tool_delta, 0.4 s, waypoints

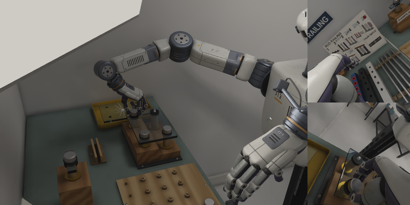R -78 669 1085, 0 100 0, 99 0 13, 30, tips 16 24 124, 24 68 126, 7 68 125, -10 40 66, -21 40 60. L 209 461 469, 0 100 0, 96 0 30, 96, tips 15 12 123, 21 -106 124, 4 -106 125, -13 -107 122, -28 -104 102. Base. Camera 1596, 0 50 87, 100 0 0

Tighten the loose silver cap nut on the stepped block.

R501500500500500512483t500513497i499492498m499496498r500500497l500500497 L501500500 B500500500
